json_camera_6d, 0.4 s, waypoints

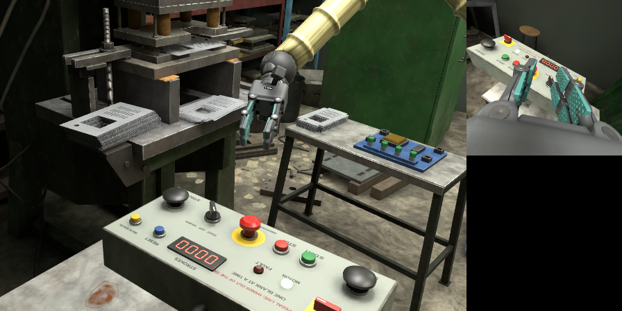R 47 -46 962, -26 70 -67, -96 -16 21, 37. Base. Camera 1371, 6 -90 -42
{"arm": {"position": [0.047, -0.046, 0.962], "rotation": [-0.034, -0.698, -0.716, -0.965, -0.164, 0.207], "gripper": 0.037}, "base": [0.000, 0.000, 0.000]}

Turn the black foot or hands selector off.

{"arm": {"position": [-0.026, 0.047, 0.906], "rotation": [0.129, -0.422, -0.898, -0.991, -0.017, -0.134], "gripper": 0.037}, "base": [0.000, 0.000, 0.000]}
